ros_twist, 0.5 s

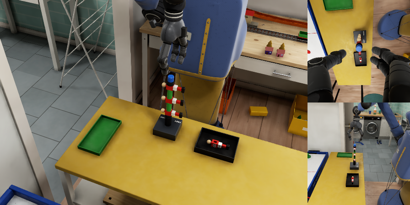R 647 31 347, 4 2 -100, -99 15 -4, 69, tips 0 -47 176, 15 45 178, -15 45 178. Camera 1595 313 1042, -70 -26 -67, -36 93 2

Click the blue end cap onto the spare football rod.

twist: {linear: {x: -0.044, y: -0.031, z: 0.028}, angular: {x: 0.32, y: -0.27, z: -0.51}}
gripper: {position: 0.070}
thumb: {thumb_x: 0.000, thumb_y: 0.000, thumb_z: 0.000}
index: {index_x: 0.000, index_y: 0.000, index_z: 0.000}
middle: {middle_x: 0.000, middle_y: 0.000, middle_z: 0.000}
